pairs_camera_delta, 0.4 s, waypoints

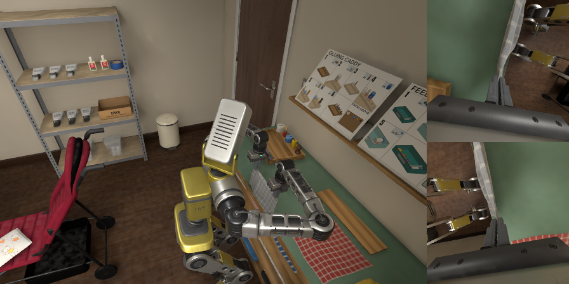R 312 263 1248, -5 74 67, 94 -18 27, 2. L 242 144 1407, -2 80 60, -94 18 -27, 2. Base. Camera 1093, 0 -80 -60

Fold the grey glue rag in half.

R: position x=+62 y=+15 z=+40 rotation rx=-0.9 ry=-1.6 rz=+2.1 grip=-2 | L: position x=+63 y=+14 z=+39 rotation rx=-1.1 ry=-1.6 rz=+2.1 grip=-2 | base forward=+0 left=+0 turn_left=+0.0
